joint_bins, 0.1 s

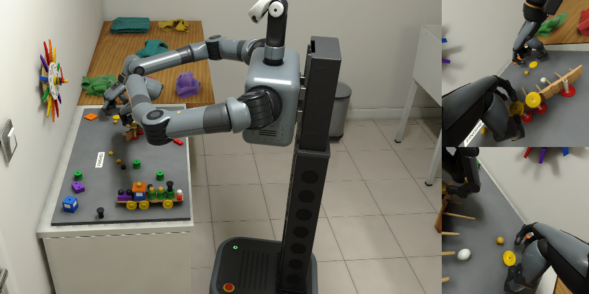R joints 57 57 -61 79 86 -45 -13, 698 -237 39, 1 0 -100, 76 65 0, 28, tips 17 16 108, 27 77 109, 6 44 75, -13 41 66. L joints 74 29 -69 82 -130 68 -117, 575 -95 70, -5 -4 -100, -98 18 4, 16, tips 17 -24 108, 26 -67 109, 6 -45 63, -14 -42 56. Torso joints 611. Base. Camera 28 1480 1073, 10 -83 -55, -99 -14 3

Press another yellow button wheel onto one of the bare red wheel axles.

128 128 128 128 128 128 128 75 128 128 128 128 128 128 128 128 128 128 128 128 128 127 128 127 128 128 128 1 128 128 128 128 128 128 128 128 128 128 128 128 128 128 128 128
